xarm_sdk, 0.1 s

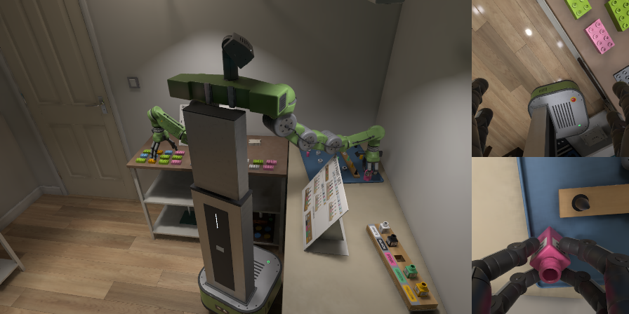R 562 -559 61, 3 -5 -100, 89 45 0, 19, tips 19 -18 145, 18 17 144, -18 15 145, -18 -16 145. L 78 543 165, 0 0 -100, 96 -30 0, 126, tips 18 74 147, 18 -74 147, -18 -74 147, -18 74 147. Base. Camera -964 -636 1061, 71 45 -54, 51 -86 -5
right.set_servo_cartesian([561.6, -559.0, 60.9, 179.9, 3.0, 117.0])
right.set_gripper_position(125)
right.move_thumb(18.9, -17.8, 145.0)
right.move_index(18.4, 16.8, 144.4)
right.move_middle(-18.4, 15.0, 144.7)
right.move_ring(-18.4, -16.1, 144.7)
left.set_servo_cartesian([77.8, 543.4, 165.0, 180.0, -0.2, 72.8])
left.set_gripper_position(850)
left.move_thumb(18.4, 74.0, 146.6)
left.move_index(18.4, -74.1, 146.5)
left.move_middle(-18.4, -74.1, 146.5)
left.move_ring(-18.4, 74.1, 146.5)
base.move(0.0, 0.0, 0.0)

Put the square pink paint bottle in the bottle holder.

right.set_servo_cartesian([561.7, -558.6, 58.6, 179.8, 3.1, 117.0])
right.set_gripper_position(130)
right.move_thumb(18.9, -16.8, 147.0)
right.move_index(18.4, 16.8, 146.4)
right.move_middle(-18.4, 14.0, 146.7)
right.move_ring(-18.4, -15.1, 146.7)
left.set_servo_cartesian([77.5, 543.5, 165.0, 179.9, -0.2, 72.8])
base.move(-0.1, 0.0, 0.0)
